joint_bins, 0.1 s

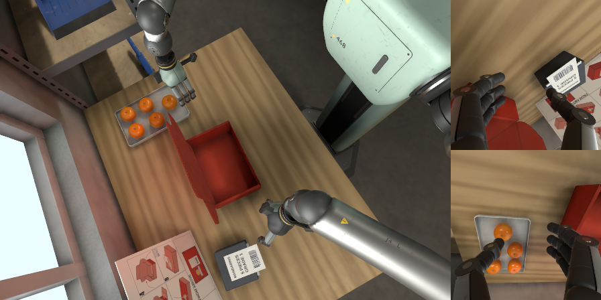R joints 110 51 -117 100 -70 10 39, 552 -297 937, 7 8 -99, -18 98 6, 74, tips 0 -47 145, 23 44 147, 0 44 147, -23 44 147. L joints 107 51 -124 124 -58 -26 18, 520 244 893, 42 1 -91, 70 64 32, 70, tips 0 45 145, 23 -43 147, 0 -43 147, -23 -43 147. Torso joints 724. Base. Camera 547 215 1716, -4 -29 -96, -88 47 -11

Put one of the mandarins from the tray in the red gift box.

123 120 123 107 129 132 125 147 128 130 128 128 127 128 128 127 128 128 127 128 128 128 128 128 128 128 128 141 128 128 128 128 128 128 128 128 128 128 128 128 128 128 128 128
